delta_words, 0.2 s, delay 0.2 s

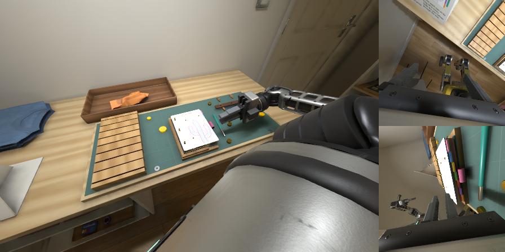R 123 320 331, -92 23 -32, 22 97 6, 17. L -357 64 -49, 0 100 0, 75 0 66, 110. Base. Head -41 48. Camera 428, 0 74 68, 100 0 0

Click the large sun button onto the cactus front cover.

R left 69 up 13 away 9 tipnear 2 cw 12 tipright 24 open 10 L right 0 B500500500
